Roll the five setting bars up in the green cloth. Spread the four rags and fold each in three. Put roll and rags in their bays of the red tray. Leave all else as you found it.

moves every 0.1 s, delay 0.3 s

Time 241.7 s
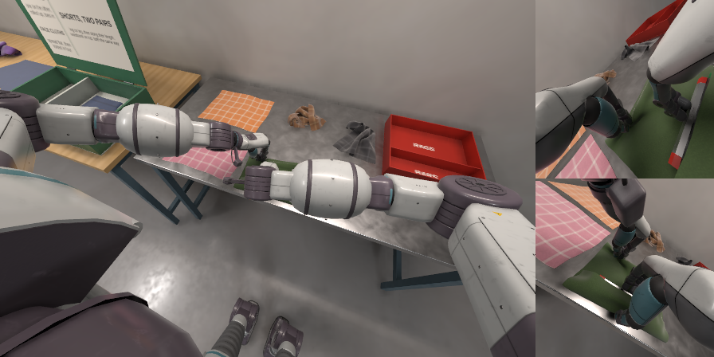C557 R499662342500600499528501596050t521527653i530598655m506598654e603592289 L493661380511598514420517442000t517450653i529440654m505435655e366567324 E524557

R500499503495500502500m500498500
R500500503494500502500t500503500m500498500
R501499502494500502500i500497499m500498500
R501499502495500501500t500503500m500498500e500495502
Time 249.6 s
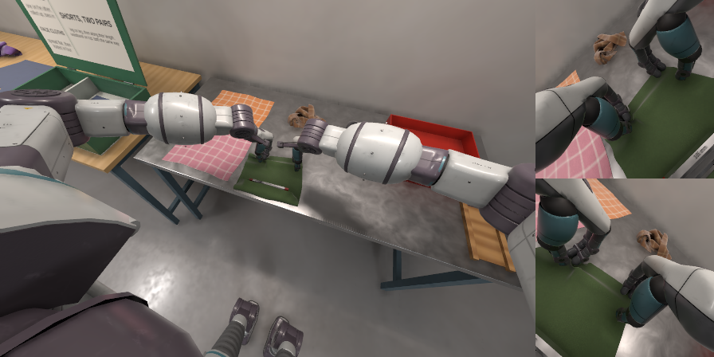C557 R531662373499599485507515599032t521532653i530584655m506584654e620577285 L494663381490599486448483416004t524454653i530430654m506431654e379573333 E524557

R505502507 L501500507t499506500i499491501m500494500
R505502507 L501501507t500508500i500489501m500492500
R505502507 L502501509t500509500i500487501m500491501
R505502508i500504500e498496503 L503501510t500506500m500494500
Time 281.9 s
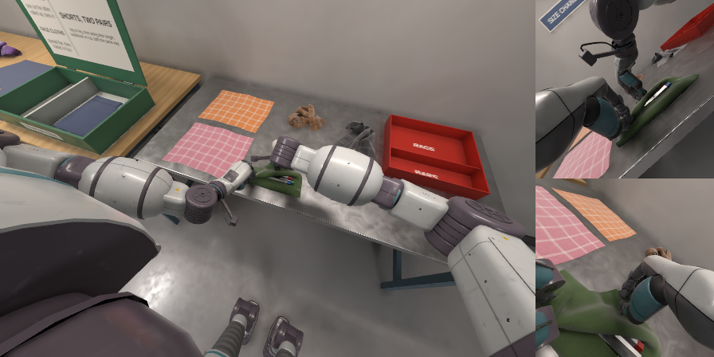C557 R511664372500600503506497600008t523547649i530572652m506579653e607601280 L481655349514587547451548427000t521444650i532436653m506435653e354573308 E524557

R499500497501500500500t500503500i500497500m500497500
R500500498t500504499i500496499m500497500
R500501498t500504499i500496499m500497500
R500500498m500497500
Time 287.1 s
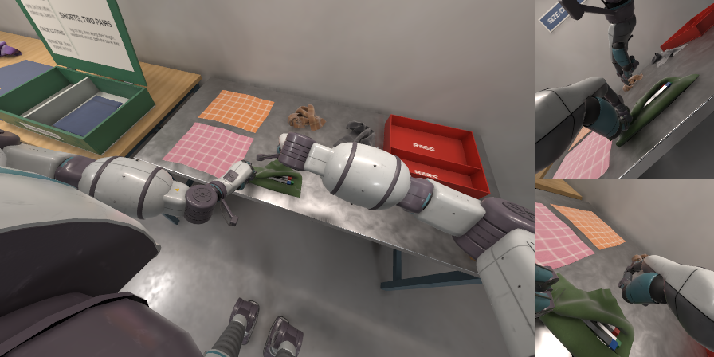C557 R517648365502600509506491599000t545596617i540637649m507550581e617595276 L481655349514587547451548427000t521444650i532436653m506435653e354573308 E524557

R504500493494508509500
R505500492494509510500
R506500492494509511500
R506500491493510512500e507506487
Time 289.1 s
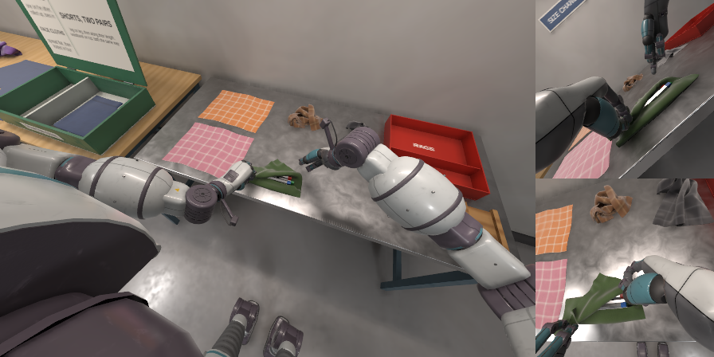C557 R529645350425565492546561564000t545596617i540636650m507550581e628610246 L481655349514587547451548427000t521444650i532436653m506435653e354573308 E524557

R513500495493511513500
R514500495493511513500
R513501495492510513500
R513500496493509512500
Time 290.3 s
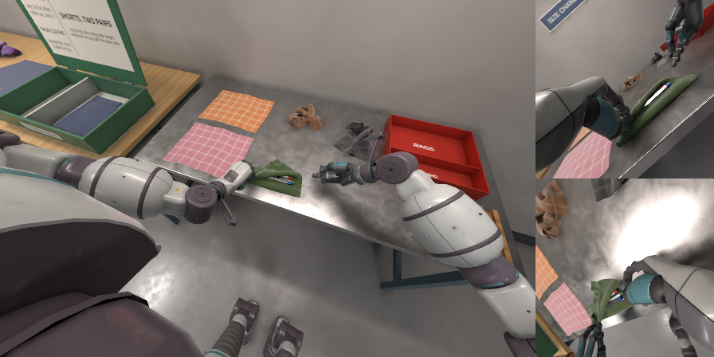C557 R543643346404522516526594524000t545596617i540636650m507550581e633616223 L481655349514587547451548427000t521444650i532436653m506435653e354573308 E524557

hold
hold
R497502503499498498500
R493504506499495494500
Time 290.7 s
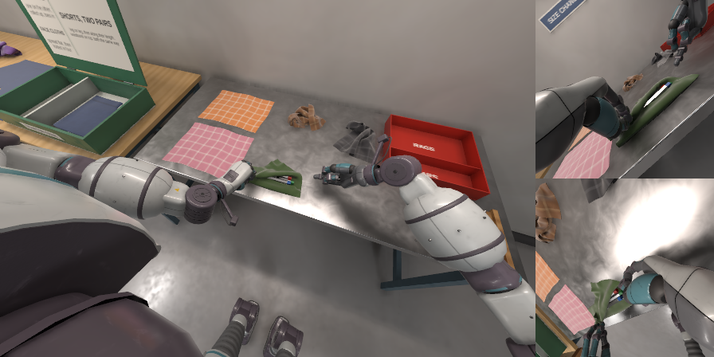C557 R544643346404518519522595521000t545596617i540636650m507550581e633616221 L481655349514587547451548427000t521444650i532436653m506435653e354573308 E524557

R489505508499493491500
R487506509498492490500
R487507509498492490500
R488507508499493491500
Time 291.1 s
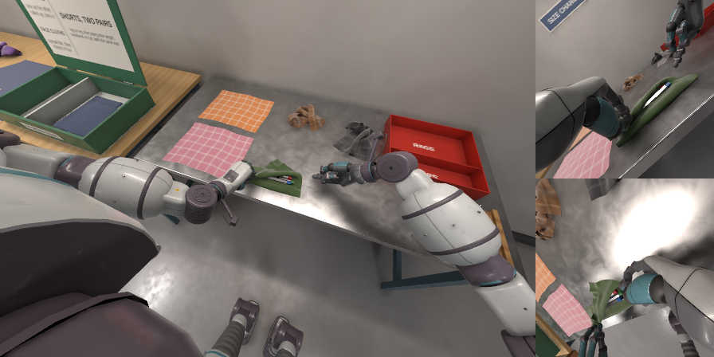C557 R542644347404523514526594521000t545596617i540636650m507550581e632616225 L481655349514587547451548427000t521444650i532436653m506435653e354573308 E524557

R489506506499494493500
R491505504499495494500
R491505503500496496500
R494504502500497497500
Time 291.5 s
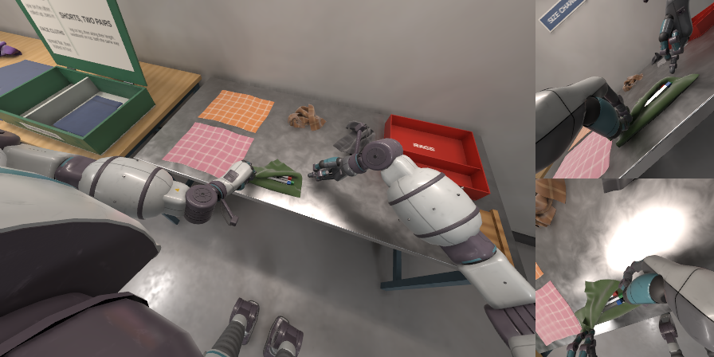C557 R537648350407536504536591523000t545596617i540636650m507550581e630615236 L481655348514587547451548427000t521444650i532436653m506435653e354573308 E524557

R496503501
hold
Ri500503499
Ri500504498
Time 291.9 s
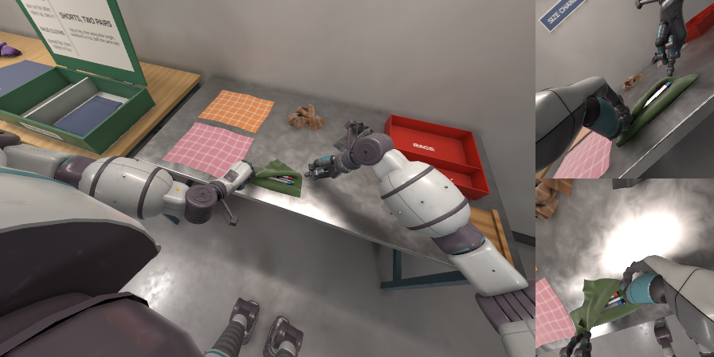C557 R535649351409541499540588524000t545596617i540634650m507550581e627614242 L481655349514587547451548427000t521444650i532436653m506435653e354573308 E524557

hold
Ri500505498
R497501500
R495501500
R492501499i501505499
R491501499
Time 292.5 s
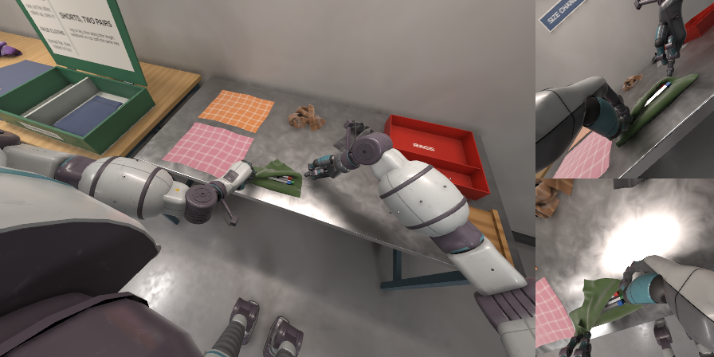C557 R534649351409542499540588525000t545596617i540634650m507550581e627614242 L481655349514587547451548427000t521444650i532436653m506435653e354573308 E524557

R491501499
R492501499i500505498
R494501499499500503500i500505497
R495501500500500505500i500505497
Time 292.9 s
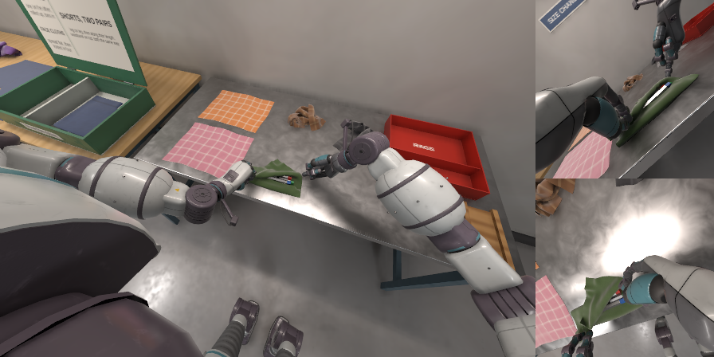C557 R531649351409542499540588525000t545596617i541636650m507550581e626614243 L481655349514587547451548427000t521444650i532436653m506435653e354573308 E524557

R496502499500501508500i499503498
R497501499500501509500i499501499
R499501499499501511500i499501500
R500501500500501511500i499501500
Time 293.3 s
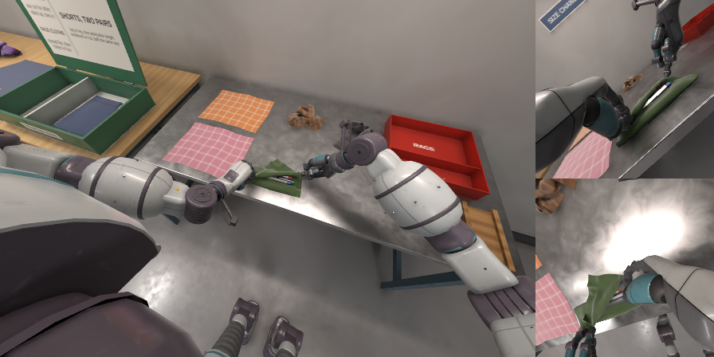C557 R529648351408539499537589525000t545596617i541639648m507550581e625615243 L481655349514587547451548427000t521444650i532436653m506435653e354573308 E524557

R501502499500501511500
R501501499500501510500i499500500
R501501499500501508500e500504492
R501501500500501505500
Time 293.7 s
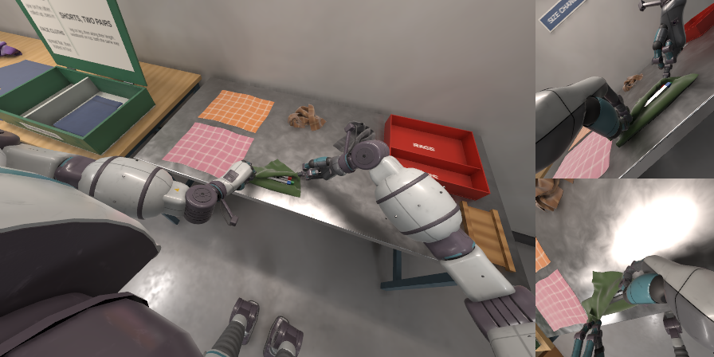C557 R529648351404527500527593525000t545596617i540638649m507550581e624619239 L481655349514587547451548427000t521444650i532436653m506435653e354573308 E524557

Ri500499501
hold
hold
Ri500499500
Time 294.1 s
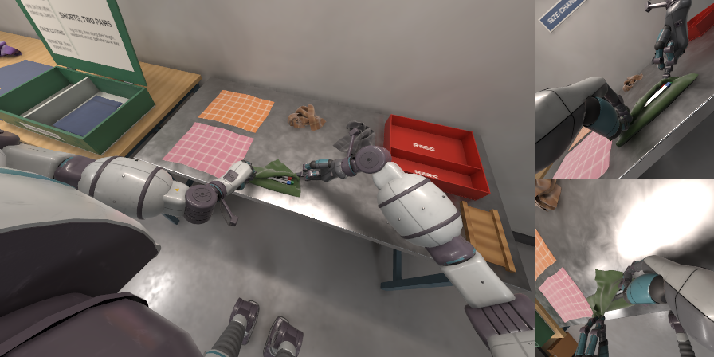C557 R529648350401517502517595525000t545596617i540637649m507550581e624620236 L481655348514587547451548427000t521444650i532436653m506435653e354573308 E524557

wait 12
R497500500500501501500
R494500501500502502500
R491500502500502502500
R491499503500503502500
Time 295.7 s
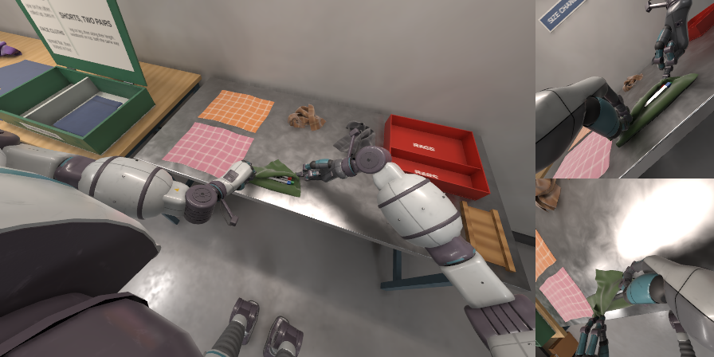C557 R529648350401516502516596525000t545596617i540636650m507550581e624621236 L481655348514587547451548427000t521444650i532436653m506435653e354573308 E524557

R490500503500503503500
R489500503501503504500
R489500503501503503500
R490500503500503503500
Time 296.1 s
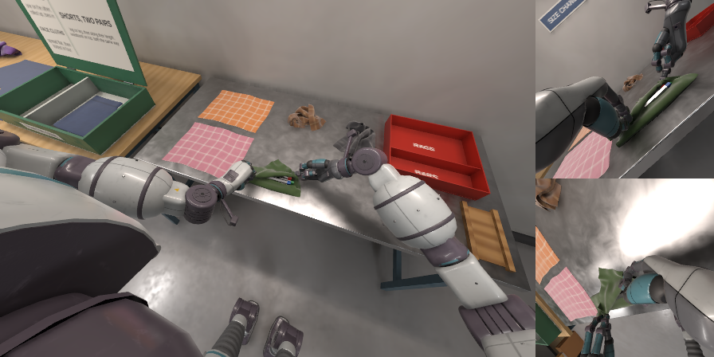C557 R525647351401513505514596524000t545596617i540636650m507550581e622622235 L481655348514587547451548427000t521444650i532436653m506435653e354573308 E524557

R491500503500503502500
R494501502500502502500
R497500500
hold
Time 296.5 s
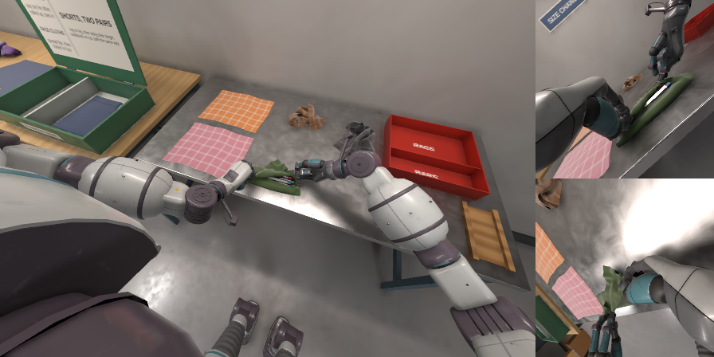C557 R521647353401509510511596524000t545596617i540636650m507550581e619625235 L481655349514587547451548427000t521444650i532436653m506435653e354573308 E524557

R500500500
R500501500
hold
hold
hold
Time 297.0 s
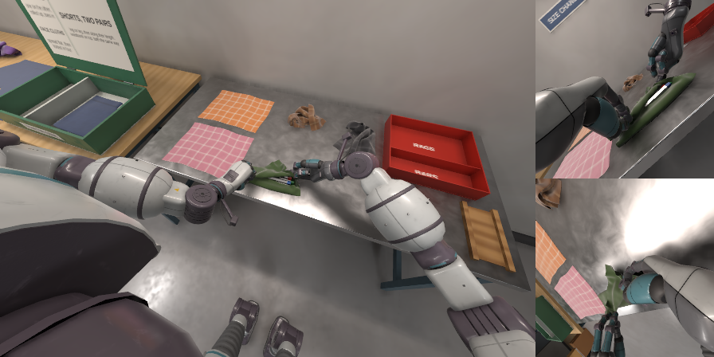C557 R520647353401507511510597524000t545596617i540636650m507550581e618626235 L481655349514587547451548427000t521444650i532436653m506435653e354573308 E524557

hold
hold
hold
hold
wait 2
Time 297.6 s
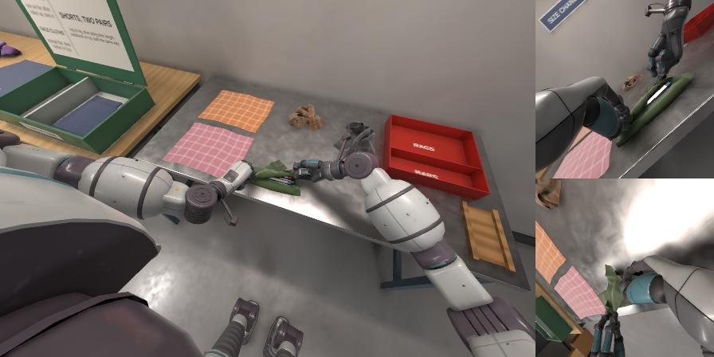C557 R520647353401507511510597524000t545596617i540636650m507550581e618626235 L481655348514587547451548427000t521444650i532436653m506435653e354573308 E524557

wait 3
R501499501500500498500
R502499501500500496500
R503498502499500495500
R503498503499500495500
R503498507
R501500508
R500501509
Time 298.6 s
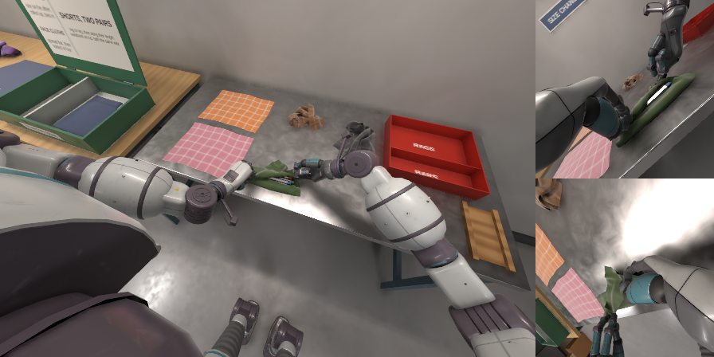C557 R520647354401512511514596524000t545596617i540636650m507550581e619625236 L481655348514587547451548427000t521444650i532436653m506435653e354573308 E524557

R500501509
hold
hold
R500500500
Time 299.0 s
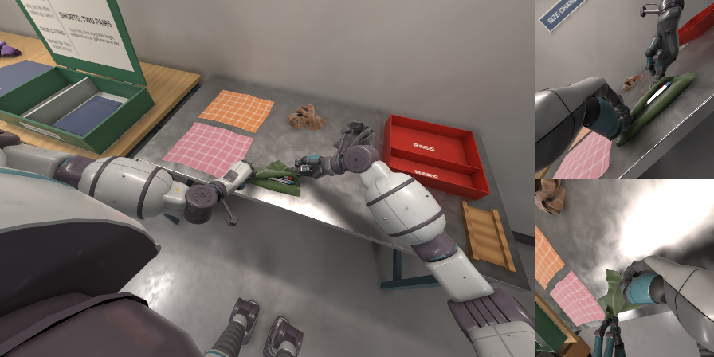C557 R521647357402514511517596523000t545596617i540636650m507550581e618624239 L481655348514587547451548427000t521444650i532436653m506435653e354573308 E524557

hold
R500499500
R504496500
R507493500
R509491500
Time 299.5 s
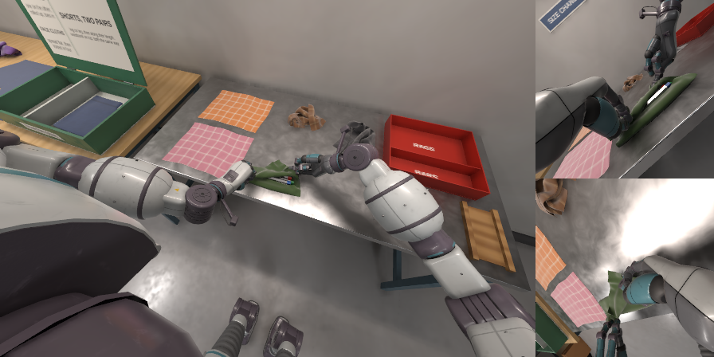C557 R521647358402514511517596523000t545596617i540636650m507550581e618624240 L481655349514587547451548427000t521444650i532436653m506435653e354573308 E524557

R508490501
R504491504500500498500
R499492506501499495500
R493493509501499491500
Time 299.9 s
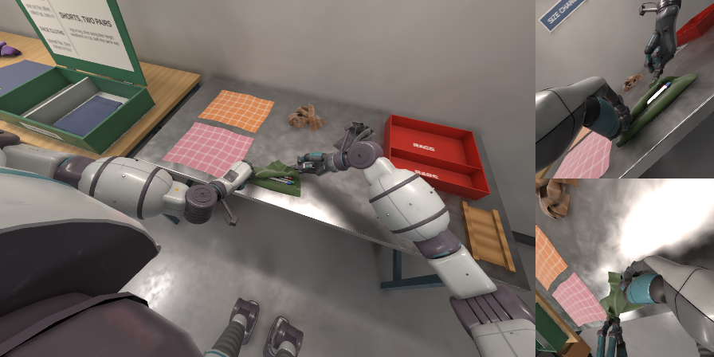C557 R524644358402514511517596523000t545596617i540636650m507550581e619623240 L481655349514587547451548427000t521444650i532436653m506435653e354573308 E524557

R488493512501499487500
R484494513501498484500
R482494514501498483500e493482536
R481494514502498482500
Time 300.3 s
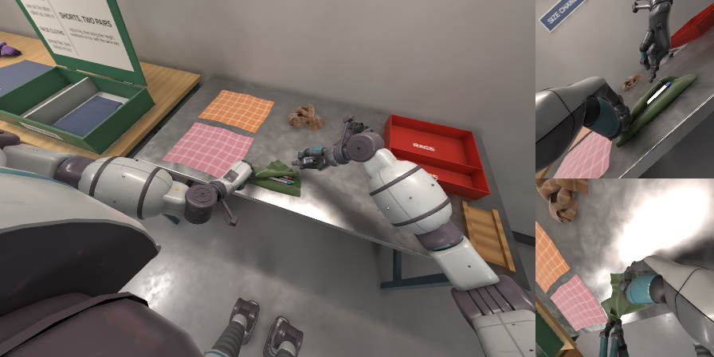C557 R524641360403521510523594524000t545596617i540636650m507550581e620620244 L481655349514587547451548427000t521444650i532436653m506435653e354573308 E524557

R481494514502498482500
R480495513502498482500
R481495512502499483500
R484495510501499485500
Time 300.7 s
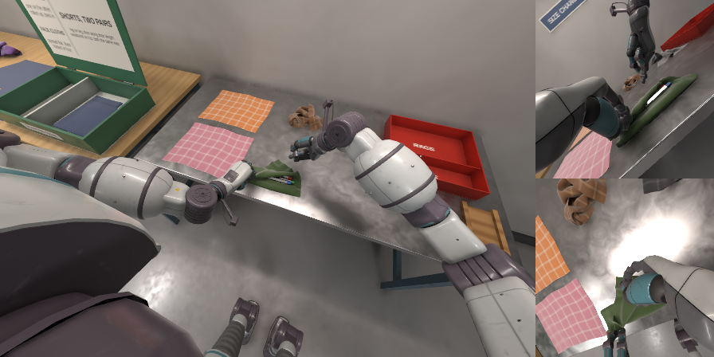C557 R517640366410543508543586527000t545596617i540636650m507550580e617613259 L481655349514587547451548427000t521444650i532436653m506435653e354573308 E524557

R488497507501499489500
R493498504501499494500
R497500501500500498500
hold
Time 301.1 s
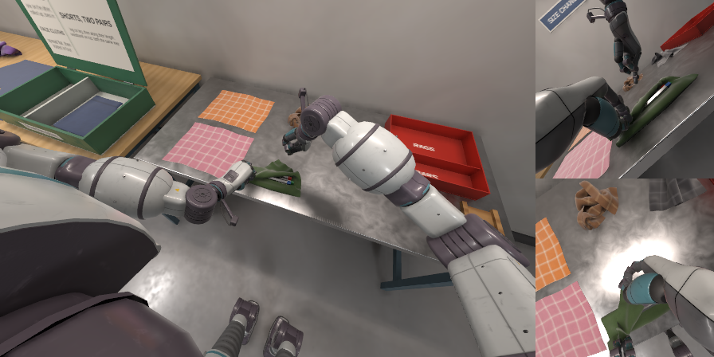C557 R509639371424564508563571530000t545596617i540636650m507550581e610607273 L481655349514587547451548427000t521444650i532436653m506435653e354573308 E524557

hold
hold
Rt499492510i499499501m500499505
Rt496469527i496497502m500500526
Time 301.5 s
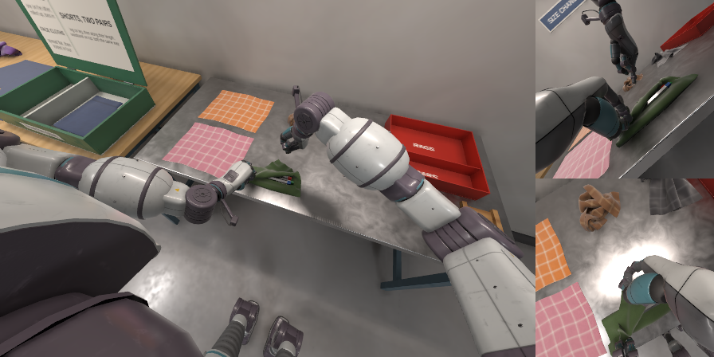C557 R508639372426567508565569531000t545596617i540636650m507550581e607606276 L481655349514587547451548427000t521444650i532436653m506435653e354573308 E524557

Rt489425539i492494504m499532563
Rt484415529i492494503m499571567
Rt484428512i494496502
Rt486459498
Rt491476495m500520500
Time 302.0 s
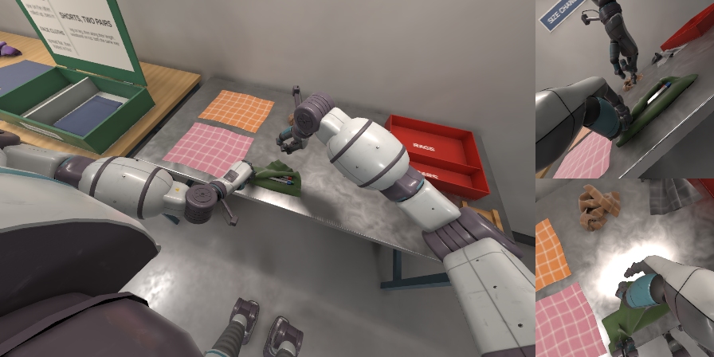C557 R508639372426567508565569531004t541568643i536634652m507550610e608606276 L481655349514587547451548427000t521444650i532436653m506435653e354573308 E524557

Rt495486496m500514499
hold
hold
hold
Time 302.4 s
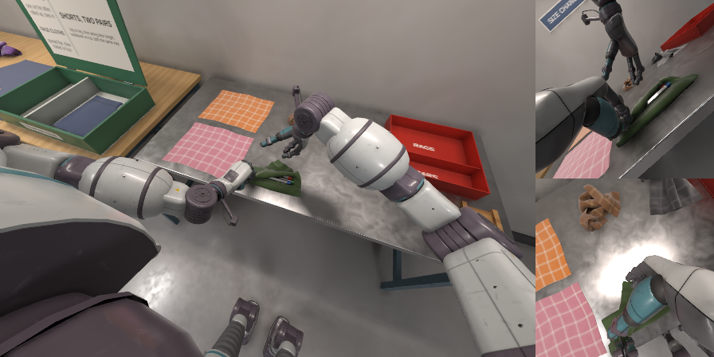C557 R508639372426567508565569531106t524497655i530629654m506618655e608606276 L481655349514587547451548427000t521444650i532436653m506435653e354573308 E524557

hold
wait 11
R497504501
R493509502
R489513503e492502504
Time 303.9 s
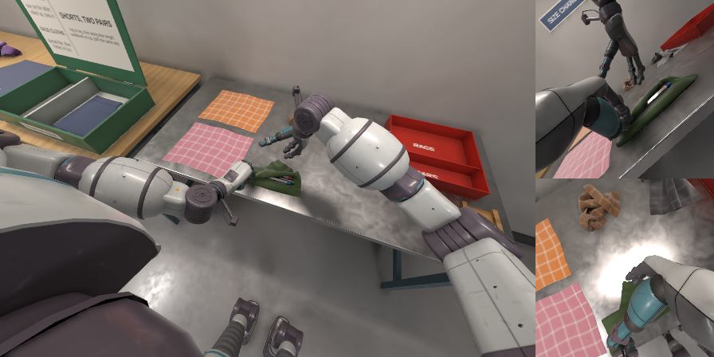C557 R508639372426567508565569531119t521486652i530630654m506630654e608606276 L481655349514587547451548427000t521444650i532436653m506435653e354573308 E524557

R487515504
R489515503
R493515502
R497512501
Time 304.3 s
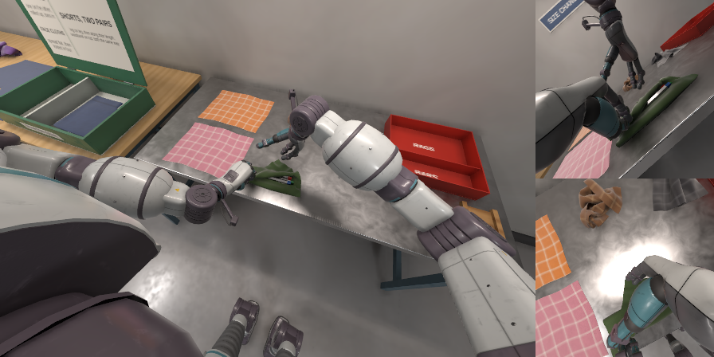C557 R506642373426567508565569531119t521486652i530630654m506630654e606607277 L481655349514587547451548427000t521444650i532436653m506435653e354573308 E524557

R498511500
R499510500
R500508500
hold
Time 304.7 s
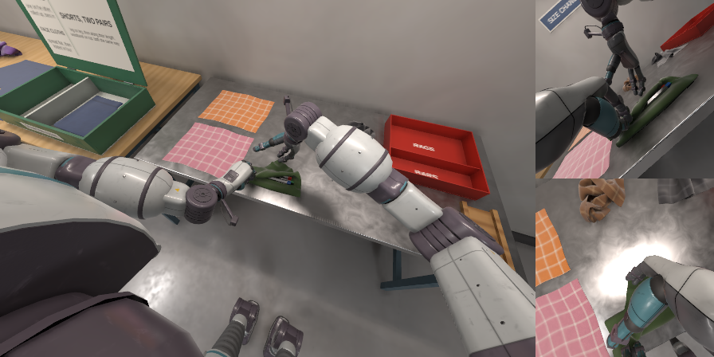C557 R502649374426567508565569531119t521486652i530630654m506630654e602609277 L481655349514587547451548427000t521444650i532436653m506435653e354573308 E524557

hold
Rm499501500
R500501500
hold
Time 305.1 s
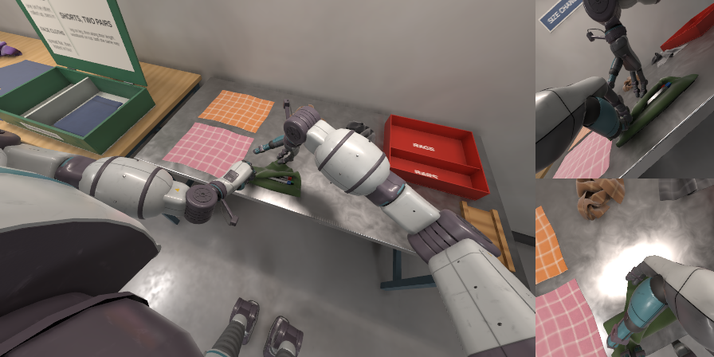C557 R502651374426567508565569531119t521486652i530630654m506630654e602610276 L481655349514587547451548427000t521444650i532436653m506435653e354573308 E524557

hold
R502500500500501500500 L502499501
R505500501500502500500 L505499503
R509501502500504500500 L507498504
R511501502500505500500m500502500 L509497505
R512500501500506500500 L509497506
R513500502500507500500e507499496 L510497506
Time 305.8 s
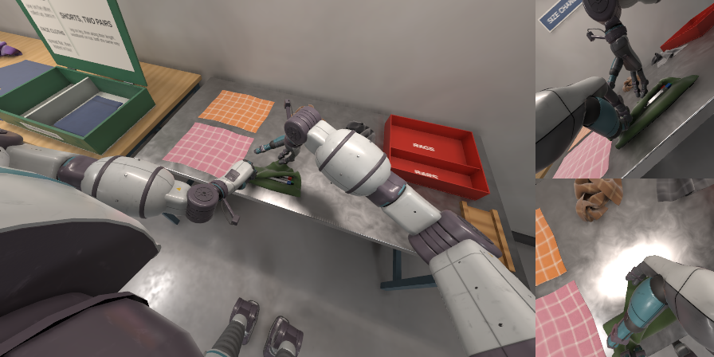C557 R504651374426567509566569530119t521486652i530630654m506629654e602610276 L483655349514587547451548427000t521444650i532436653m506435653e355574309 E524557

R515501503500507500500m500503500 L510497505
R516500503500507500500 L509497504
R515500502500507500500 L506498504
R514501502500507500500 L504499503
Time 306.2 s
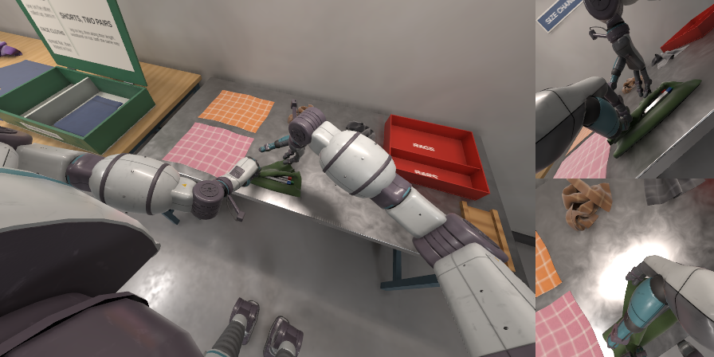C557 R509651375428567516569569523119t521486652i530630654m506629654e604610274 L487654352514587547451548427000t521444650i532436653m506435653e357576310 E524557

R514501502500507501500
R514501502500507500500m499503500
R513501502500506500500
R511501502500505500500m499504500
